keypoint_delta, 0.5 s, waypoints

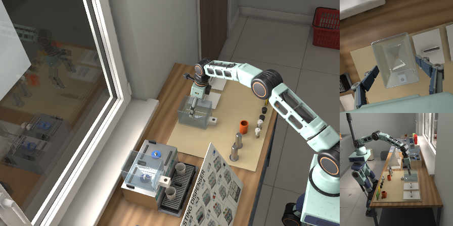R 7 1470 1322, -15 99 6, 36 0 93, 118. Base. Camera 1583, -6 75 66, 100 8 0

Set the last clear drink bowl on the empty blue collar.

R500501500507499517494499483 B500500500
